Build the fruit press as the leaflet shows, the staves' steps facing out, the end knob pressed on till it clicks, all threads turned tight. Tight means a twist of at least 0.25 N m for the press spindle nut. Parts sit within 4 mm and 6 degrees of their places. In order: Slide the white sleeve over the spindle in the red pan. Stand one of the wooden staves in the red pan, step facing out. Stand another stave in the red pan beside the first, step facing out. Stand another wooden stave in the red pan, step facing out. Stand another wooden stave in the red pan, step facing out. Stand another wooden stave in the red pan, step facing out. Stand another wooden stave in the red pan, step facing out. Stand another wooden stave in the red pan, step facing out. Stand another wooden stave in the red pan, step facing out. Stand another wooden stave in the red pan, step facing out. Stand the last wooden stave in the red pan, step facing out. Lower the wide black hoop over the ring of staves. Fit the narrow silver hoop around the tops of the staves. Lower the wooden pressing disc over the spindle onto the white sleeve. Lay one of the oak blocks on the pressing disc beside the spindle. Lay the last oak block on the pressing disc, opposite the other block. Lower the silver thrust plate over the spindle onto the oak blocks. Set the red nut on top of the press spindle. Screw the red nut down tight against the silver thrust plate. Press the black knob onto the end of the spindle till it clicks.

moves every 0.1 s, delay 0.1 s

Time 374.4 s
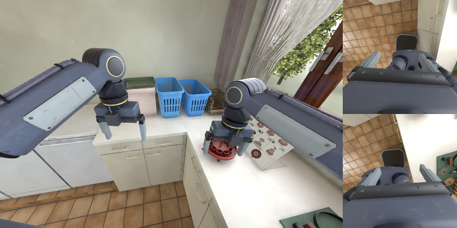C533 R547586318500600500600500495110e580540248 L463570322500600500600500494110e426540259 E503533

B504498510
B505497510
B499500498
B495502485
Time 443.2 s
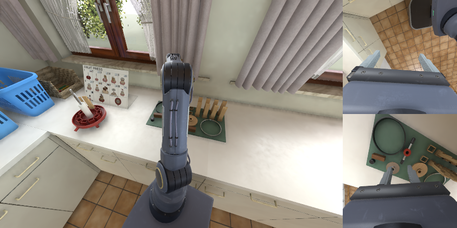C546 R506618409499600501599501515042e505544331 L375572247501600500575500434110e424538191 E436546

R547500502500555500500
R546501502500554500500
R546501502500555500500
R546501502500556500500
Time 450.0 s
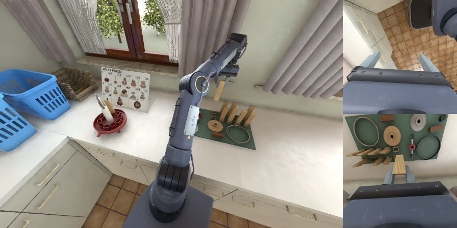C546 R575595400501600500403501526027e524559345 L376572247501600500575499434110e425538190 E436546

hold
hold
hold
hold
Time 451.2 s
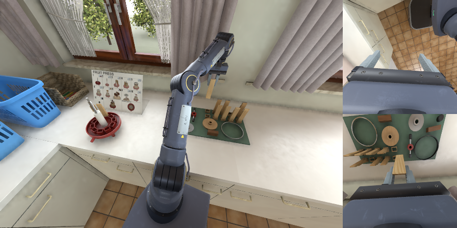C546 R558595406500600500401500517027e511559347 L374572235500600500581500442110e428538184 E431546

hold
hold
hold
hold
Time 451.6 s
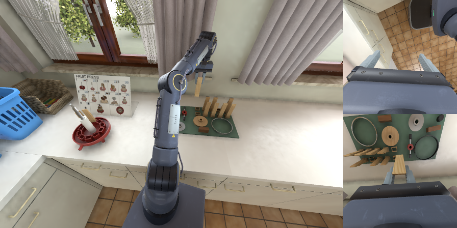C546 R544595410500600500400500509027e502559348 L374572225500600500586500448110e432538178 E426546

hold
R492500500500499500500
R482500502500495500500
R468501504500484500500
R456503505500471500500
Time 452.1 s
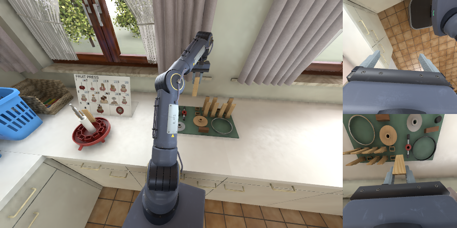C546 R538595411501600500400501503027e500558347 L374572225500600500586500448110e432538178 E426546

R449504504500460500500
R448504501500453500500
R451505499500450501500
R453505498500449501500
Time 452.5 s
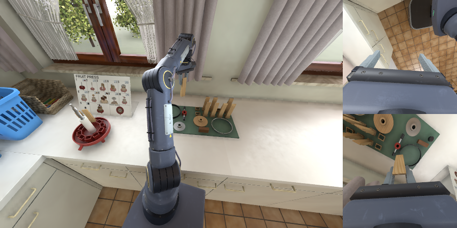C546 R517598413501600501417501445027e490552341 L374572225500600500586500448110e432538178 E426546

R453505497500447500500
R453505495500447500500
R454505494500448500500
R454505493500447501500
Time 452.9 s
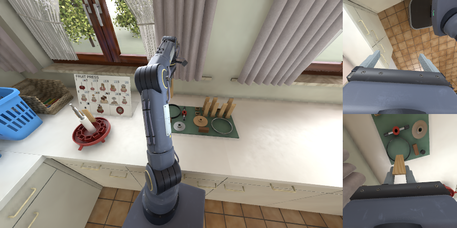C546 R497601412500600501480501402027e486547335 L374572225500600500586500448110e432538178 E426546

R454505492500447501500
R454505492500447500500
R454506491500447500500
R453506491500447500500
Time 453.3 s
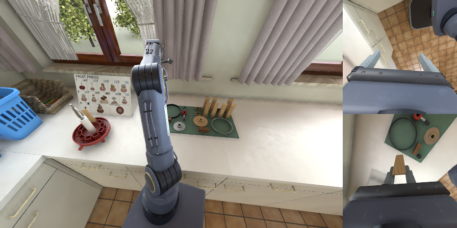C546 R476603410500600500555501417027e484545331 L374572225500600500586500448110e432538178 E426546

R455505490500448500500
R455505490500448500500
R454505489500447500500
R454505488500448500500
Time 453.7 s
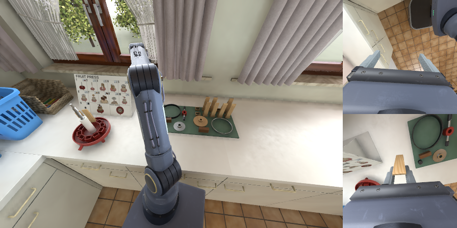C546 R457606406500600500598500479027e481545331 L375572225500600500586500448110e432538178 E426546

R453505487500447500500
R454505487500447500500
R454505487500447501500
R455505487500447501500
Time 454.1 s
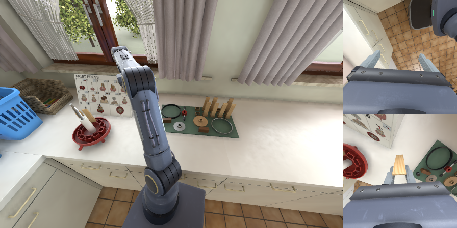C546 R437609401500600500584500554027e476547332 L375572225500600500586500448110e432538178 E426546

R455506486500448500500
R455505486501448500500
R454505485501447500500
R455505484500447501500
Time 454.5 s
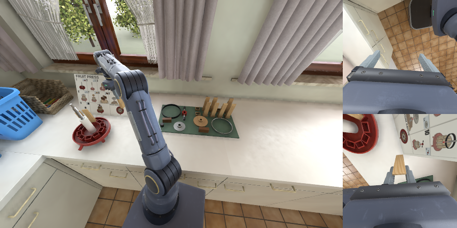C546 R419611396500600500531500595027e468552335 L375572225500600500586500448110e432538178 E426546

R456505484500448501500
R454505483500447500500
R455506483500449500500
R457506482500450500500
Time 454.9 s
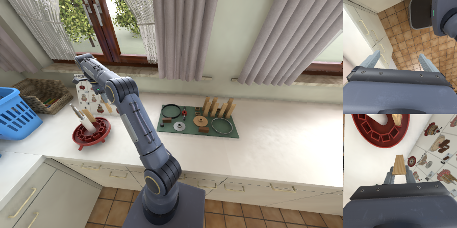C546 R397614389500600500447500585027e457559337 L375572225500600500586500448110e432538178 E426546

R465505484501458501500
R473505485501467501500
R482507484500481501500
R489509484500493500500
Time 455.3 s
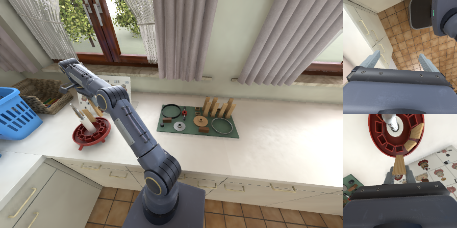C546 R383617383500600500410500543027e446568337 L375572225500600500586500448110e433538178 E426546

R494510485
R497509488500500500500
R499507492
R500506497
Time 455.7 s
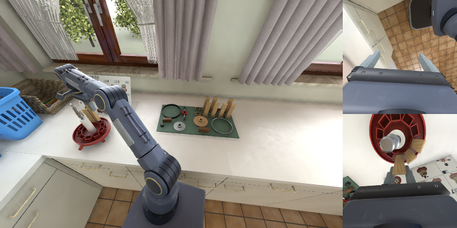C546 R380622378500600500408500540027e446567335 L375572225500600500586500448110e433538178 E426546

hold
R501500499
hold
hold
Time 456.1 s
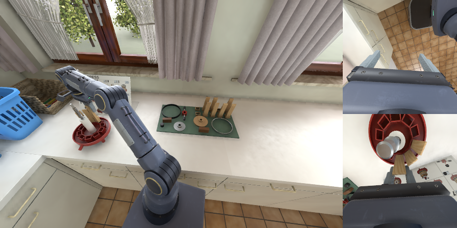C546 R380623377500600500409500540027e446567335 L375572225501600500586500448110e433538178 E426546

hold
R503500500
R504502500
R503504500
R502507499
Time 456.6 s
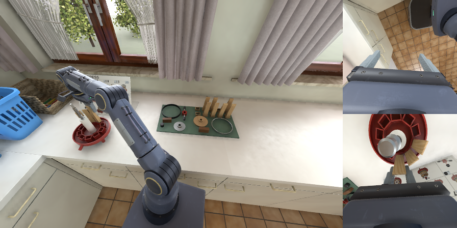C546 R380624378500600500409500540027e447566335 L375572225500600500586500448110e433538178 E426546

R501511499
R501514499
R501513499
R501509499
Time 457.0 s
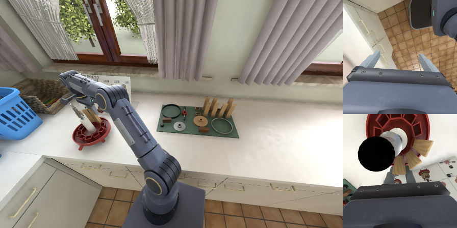C546 R380629378500600500409500540027e447566336 L375572225500600500586500448110e433538178 E426546

R501504499
hold
hold
R501500499500500500510
R501500499500500500506
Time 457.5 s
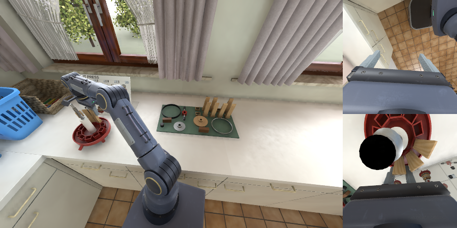C546 R380631378500600500409500540027e447567336 L375572225500600500586500448110e433538178 E426546

hold
R501499499
hold
hold
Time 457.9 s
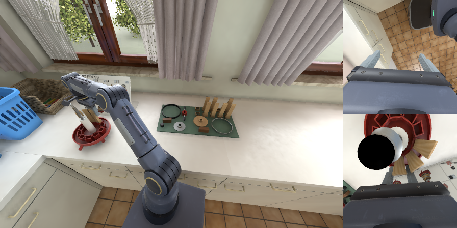C546 R381631378500600500409500540033e447567336 L375572225501600500586500448110e433538178 E426546

hold
hold
R503494503
R505489508
R506485511
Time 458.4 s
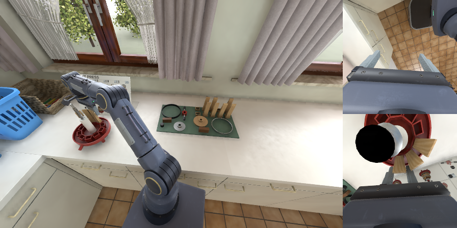C546 R381629379500600500409500540033e447567336 L375572225501600500586500448110e433538178 E426546

R506484509
R504478505
R503472500
R501474498
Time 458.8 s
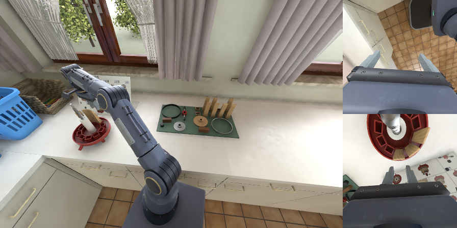C546 R383621382500600500409500540033e447568337 L375572225500600500586500448110e433538178 E426546

R500480499
R500490499
R501496499
hold
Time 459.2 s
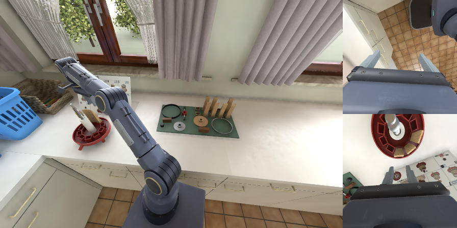C546 R383615382500600500409500540033e445569336 L375572225500600500586500448110e433538178 E426546

hold
B499500500
B491498500
B477495499
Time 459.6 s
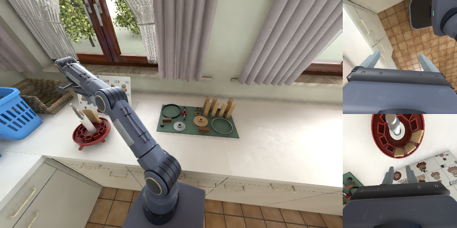C546 R383615382500600500409500540033e445569336 L375572225501600500586500448110e433538178 E426546

B465493499
B464493499
B475495500
hold
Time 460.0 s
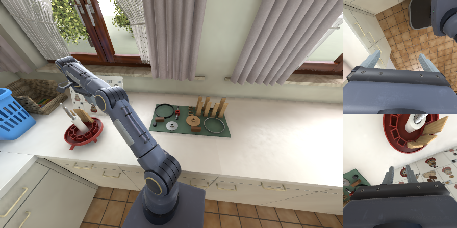C546 R382613382499600500409499541033e442568336 L375571225500600500586500448110e430538178 E426546

hold
hold
hold
hold
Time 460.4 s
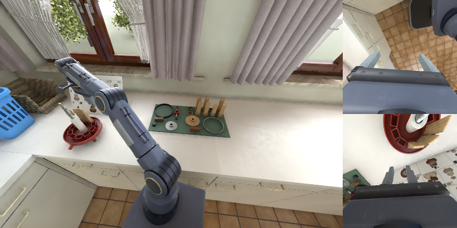C546 R382615382500600500409500540033e445569336 L374572225501600500586499448110e433538178 E426546

hold
hold
hold
hold
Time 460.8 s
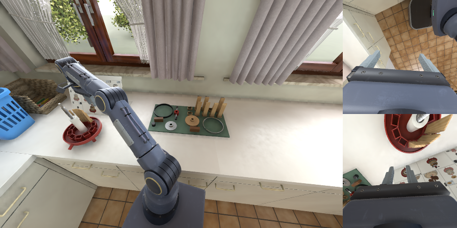C546 R382615382500600500409500540033e445569336 L375572225500600500586500448110e433538178 E426546

hold
R510500500500501500509
R521502501500504500500
R538502505500514500500
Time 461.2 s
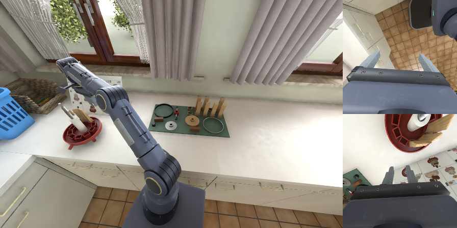C546 R385615383500600500409500542033e446568336 L375572225501600500586500448110e433538178 E426546

R551503509500524500500
R560504513500535500500
R561504515500542500500
R560503517500546500500
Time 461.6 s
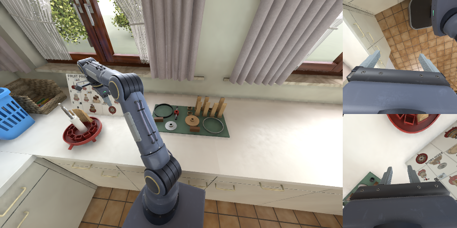C546 R406617387500600500433500574042e463555335 L375572225501600500586500448110e433538178 E426546

R558502518500548500500
R556501517500548500500
R557501517500548500500
R558501517500549500500
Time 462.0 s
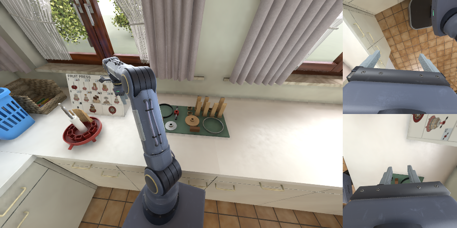C546 R431618395500600500497500600042e476548333 L375572225501600500586500448110e432538178 E426546

R557500516500550500500
R557500516500550500500
R557500514500549500500
R557500514500550499500
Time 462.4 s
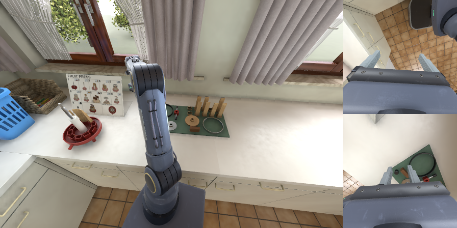C546 R455619402499600500565500576042e483545331 L375572225501600500586500448110e432538178 E426546

R555500512500549500500
R556500512500550500500
R556500510500550500500
R557500509500551500500
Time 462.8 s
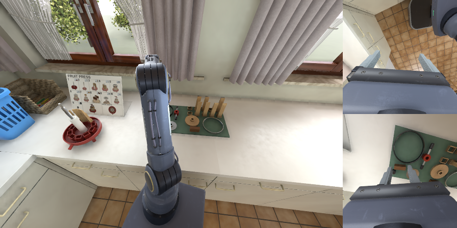C546 R479620408500600500599500512042e487545331 L374572225501600500586500448110e432538178 E426546

R556499508500551500500
R556499506500550500500
R557499506500552499500
R556500504500551500500
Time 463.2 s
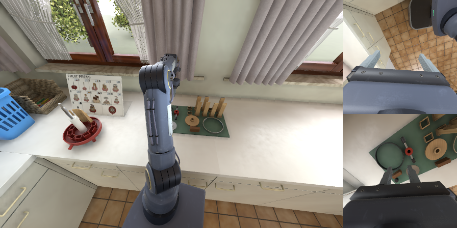C546 R502620412499600500580500441042e489547335 L374572225501600500586500448110e432538178 E426546

R557499503500552500500
R556499501500551500500
R555499500500551499500
R555500498500552499500
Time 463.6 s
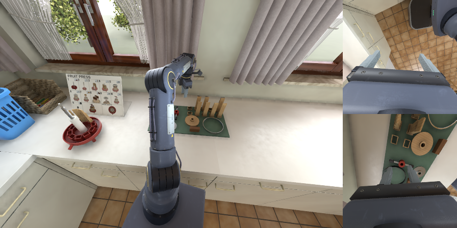C546 R526620413500600500516500401042e492553342 L374572225501600500586500448110e432538178 E426546

R555500496501552500500
R554499494501552500500
R555499493500553500500
R555500491500553500500
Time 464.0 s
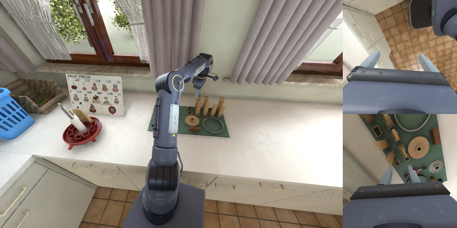C546 R549620412500600500442500418042e500561349 L374572225501600500586500448110e432538178 E426546

R553501489500552500500
R549501487501549499500
R545502487500546499500
R534503489500535500500
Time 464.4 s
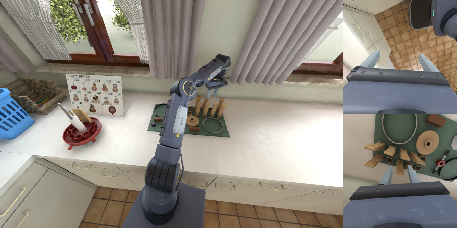C546 R571621407500600500402500480042e514570353 L374572225501600500586500448110e432538178 E426546

R522505491500522500500
R510508495501511500500
R503510497
R500507499
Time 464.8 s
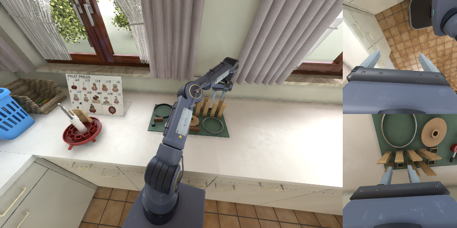C546 R579624405499600500401499510042e521575354 L374572225500600500586500448110e432538178 E426546

R500501499
hold
hold
R500508499
R500517499
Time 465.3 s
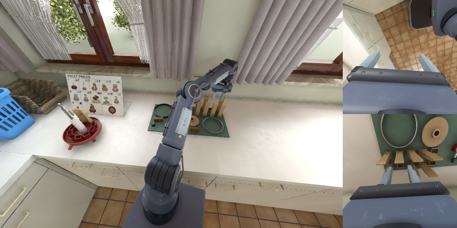C546 R579625405500600500400499510042e520575354 L374572225500600500586500448110e432538178 E426546

R500526499
R501530498500499499500
R500526498
R500517498
